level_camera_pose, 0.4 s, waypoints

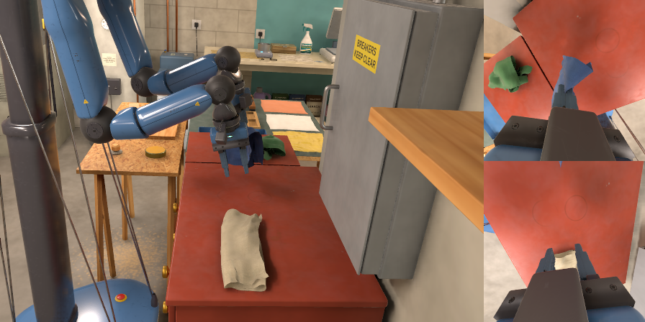R 16 491 1069, 23 97 4, 97 -23 4, 41. L 30 456 1294, 25 97 2, -58 17 -80, 3. Base. Camera 1530, 2 40 92, 100 -6 0
R504623517523597504597477504041 L508614573525597502442517420003 B500500500

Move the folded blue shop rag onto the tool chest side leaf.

R503626521518594528598481501058 L508614573525597502442517420000
